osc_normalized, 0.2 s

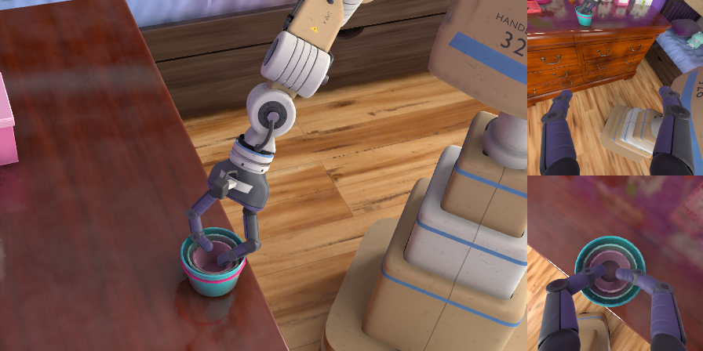R 671 -383 55, 53 -9 -84, -16 -99 0, 14, tips 0 -22 141, 0 8 133. L 324 94 230, 19 -78 -60, -89 -39 22, 126, tips 0 75 146, 0 -74 147. Camera 1360 -111 1023, -66 -20 -73, -39 92 10

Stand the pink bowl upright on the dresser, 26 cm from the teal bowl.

[-0.003, 0.001, 0.003, 0.000, 0.000, 0.000, 0.28, 0.000, -0.089, 0.010, 0.000, 0.000, 0.000, 0.000, 0.000, 0.000, 0.000, 0.000, 0.000, -1.00, 0.000, 0.000, 0.000, 0.000, 0.000, 0.000]
